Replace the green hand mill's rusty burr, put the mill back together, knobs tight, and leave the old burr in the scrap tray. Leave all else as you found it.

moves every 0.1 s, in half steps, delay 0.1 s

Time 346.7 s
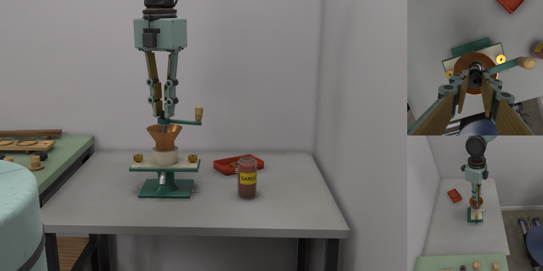C516 R470566558500600500578500438024e446393484

R500500500500584500500
R500500500500582500500
R500500500500582500500
R500500500500582500500
R500500500500582500500
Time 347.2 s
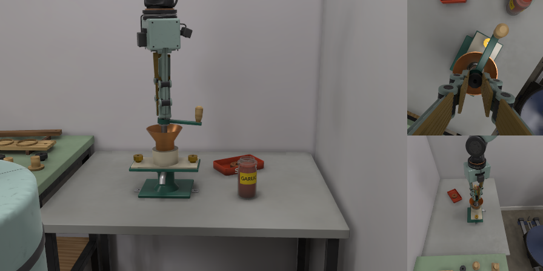C516 R470566559500600500512500401024e446393484

R500500500500582500500
R500500500500584500500
R500500500500584500500
R500500500500582500500
R500500500500582500500
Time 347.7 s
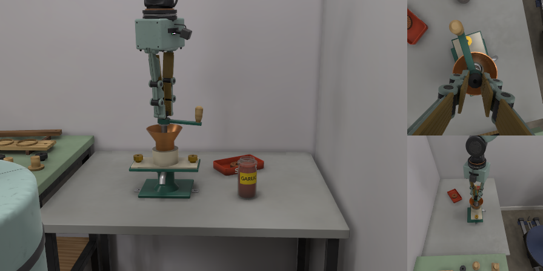C516 R470566559500600500438500421024e446393483

R500500500500584500500
R500500500500584500500
R500500500500582500500
R500500500500582500500
R500500500500582500500
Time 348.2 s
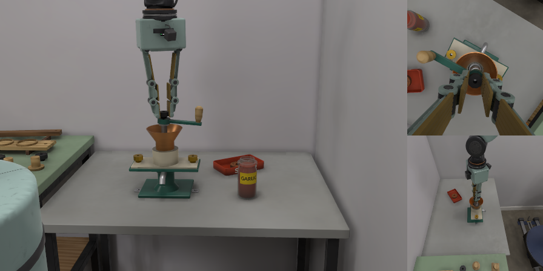C516 R470566559500600500401500487024e446393484

R500500500500584500500
R500500500500584500500
R500500500500582500500
R500500500500584500500
R500500500500584500500
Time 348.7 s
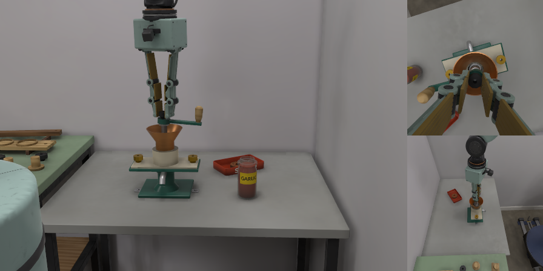C516 R470566559500600500426500567024e446393484

R500500500500582500500
R500500500500582500500
R500500500500584500500
R500500500500584500500
R500500500500582500500
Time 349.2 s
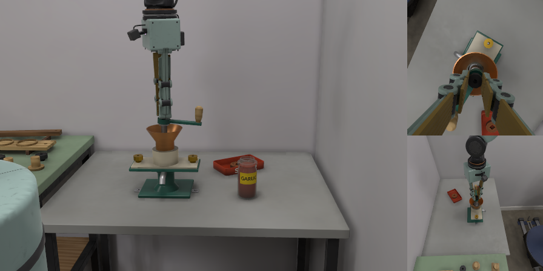C516 R470566559500600500487500599024e446393484

R500500500500582500500
R500500500500582500500
R500500500500584500500
R500500500500584500500
R500500500500582500500
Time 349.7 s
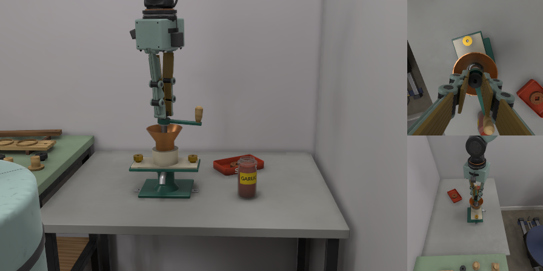C516 R470566559500600500561500579024e446393484

R500500500500584500500
R500500500500584500500
R500500500500584500500
R500500500500582500500
R500500500500572500500
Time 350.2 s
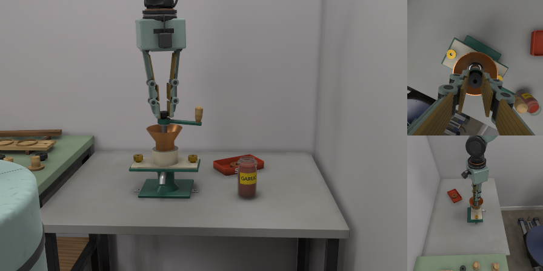C516 R470566558500600500599500513024e446394484

R500500500500542500500
hold
hold
R500500500500500500512
hold
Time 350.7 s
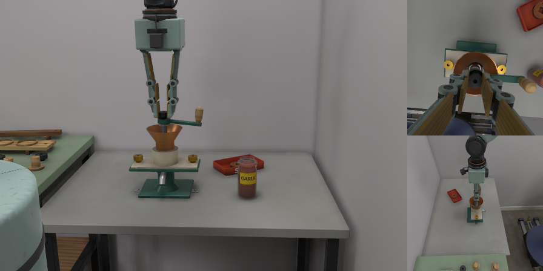C516 R470566558500600500599500487024e446394484

hold
hold
R500500500500498500500
R500500500500474500500
R500500500500442500500
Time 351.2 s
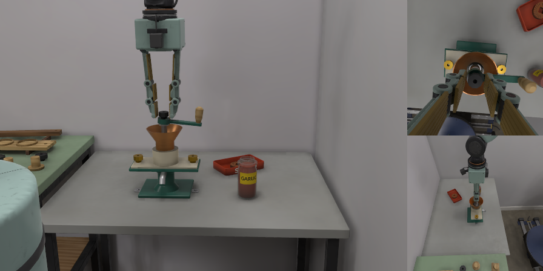C516 R470566558500600500599500490037e446394484

R500500500500422500500
R500500500500416500500
R500500500500416500500
R500500500500418500500
R500500500500418500500
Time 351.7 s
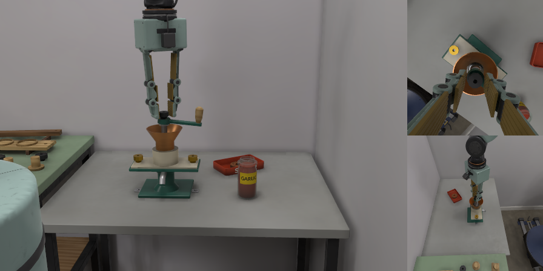C516 R470566559500600500576500565036e446393484

R500500500500416500500
R500500500500416500500
R500500500500418500500
R500500500500418500500
R500500500500416500500
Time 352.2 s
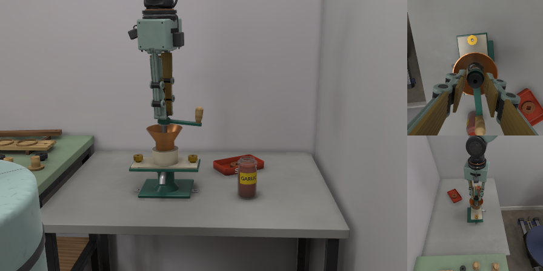C516 R470566559500600500516500599036e446393484

R500500500500416500500
R500500500500418500500
R500500500500418500500
R500500500500418500500
R500500500500418500500
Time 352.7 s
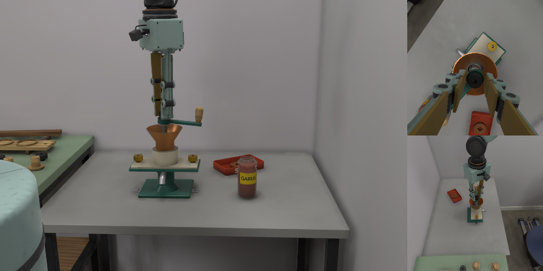C516 R470566559500600500441500581036e446393483

R500500500499418498500
R500500500499416498500
R500500500500416500500
R500500500500418500500
R500500500500418500500
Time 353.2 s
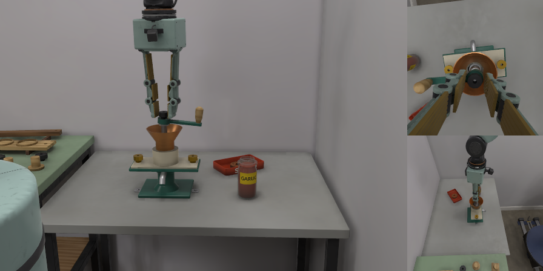C516 R470566558500600500401500516036e446393484

R500500500500418500500
R502500499500416500500
R500500500500418500500
R500500500500418500500
R500500500500416500500
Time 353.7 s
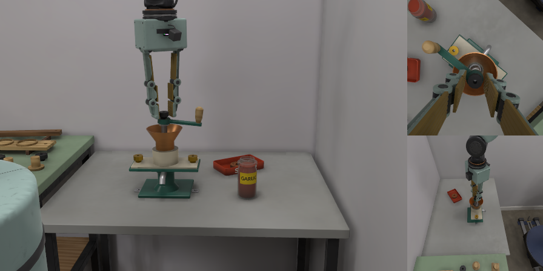C516 R470566559500600500418500442036e446393483

R500500500500416500500
R500500500500418500500
R500500500499418498500
R500500500499418498500
R498500501500416500500
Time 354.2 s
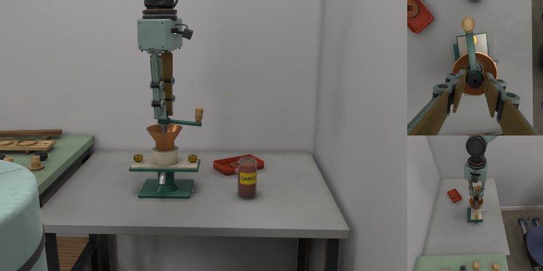C516 R470566558500600500483500401036e446393484

R500500500500418500500
R500500500500418500500
R500500500500418500500
R502500499500416500500
R500500500500416500500
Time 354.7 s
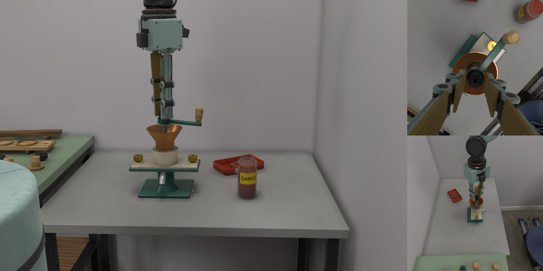C516 R470566559500600500557500418036e446393484

R500500500500422500500
R500500500500450500500
R500500500500480500500
hold
R500500500500502500464
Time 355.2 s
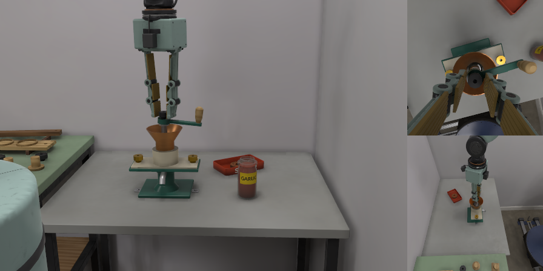C516 R470566559500600500589500453036e446393484

hold
hold
hold
hold
hold
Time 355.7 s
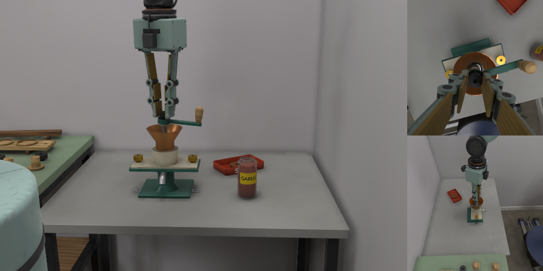C516 R470566558500600500588500453026e446393483

hold
hold
R500500500500534500500
R500500500500570500500
R500500500500584500500
R500500500500582500500
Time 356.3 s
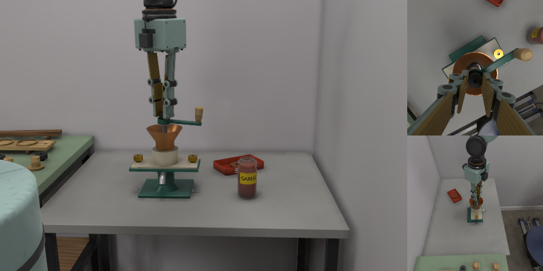C516 R470566559500600500562500421026e446393484

R500500500500582500500
R500500500500582500500
R500500500500584500500
R500500500500584500500
R500500500500584500500
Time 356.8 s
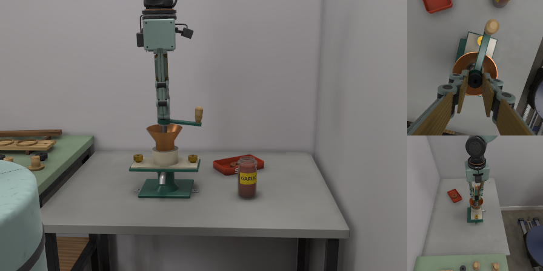C516 R470566559500600500488500401026e446394484

R500500500500582500500
R500500500500582500500
R500500500502582499500
R500500500502584499500
R500500500500584500500
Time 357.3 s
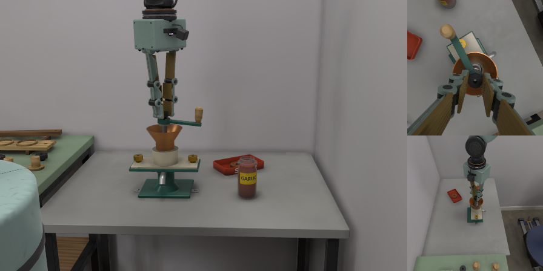C516 R470566559500600499422500438026e446394484

R500500500502584499500
R500500500502582499500
R500500500500582500500
R500500500500584500500
R500500500500584500500
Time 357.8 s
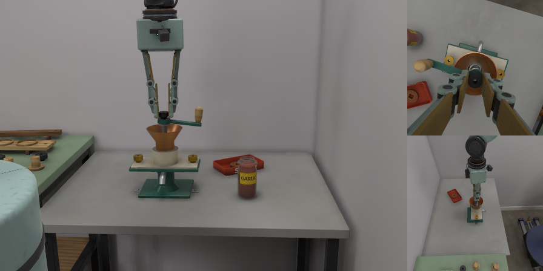C516 R470566559500600500402500519026e446394484

R500500500500582500500
R500500500500582500500
R500500500500584500500
R500500500500584500500
R500500500500584500500
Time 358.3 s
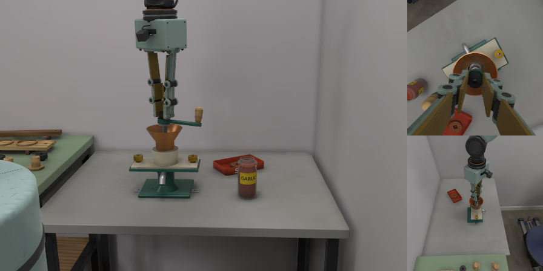C516 R470566559500600500437500578026e446394484

R500500500500582500500
R500500500500582500500
R500500500500584500500
R500500500500584500500
R500500500500582500500
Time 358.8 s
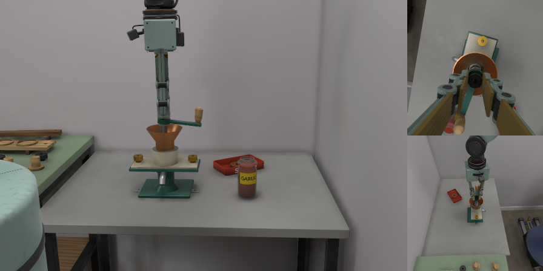C516 R470566559500600500511500599026e446394484

R500500500500582500500
R500500500500582500500
R500500500500584500500
R500500500500584500500
R500500500500582500500
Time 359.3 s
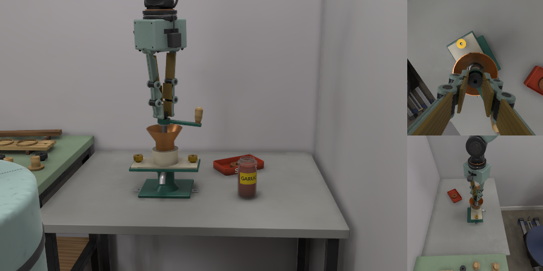C516 R470566559500600500578500563026e446394484

R500500500500582500500
R500500500500584500500
R500500500500584500500
R500500500500572500500
R500500500500542500500
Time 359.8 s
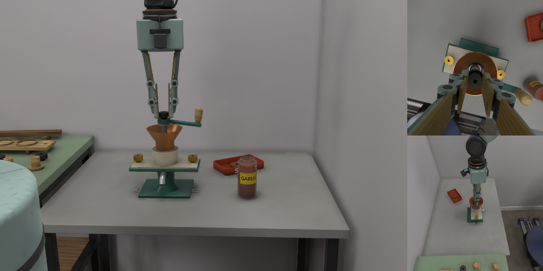C516 R470566558500600500600500493026e446394484

hold
hold
R500500500500498500511
hold
R500500500500500500500
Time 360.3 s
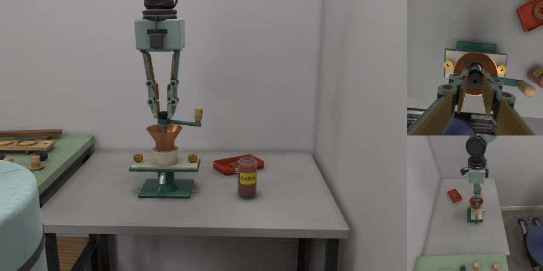C516 R470566558500600500599500488027e446394484

hold
hold
R500500500500474500500
R500500500500440500500
R500500500500422500500
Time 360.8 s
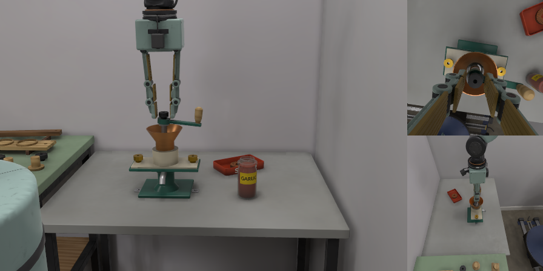C516 R470566559500600500599500516037e446394484

R500500500500418500500
R500500500500416500500
R500500500500416500500
R500500500500418500500
R500500500500418500500
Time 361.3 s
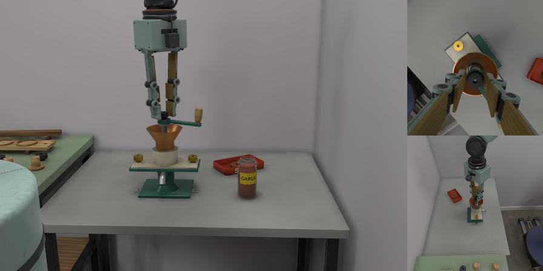C516 R470566559500600500565500576037e446393484

R500500500500416500500
R500500500500416500500
R500500500500418500500
R500500500500418500500
R500500500500418500500
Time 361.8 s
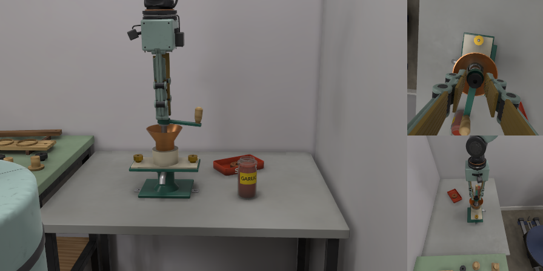C516 R470566559500600500485500599037e446393484

R500500500499416498500
R500500500499416498500
R500500500500418500500
R502500499500418500500
R500500500500418500500
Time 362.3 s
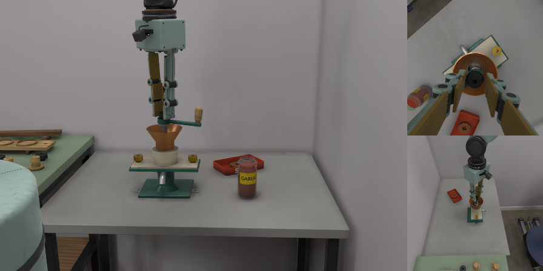C516 R470566558500600500419500559037e446393484

R498500501500416500500
R500500500500418500500
R500500500500418500500
R500500500500416500500
R500500500500416500500
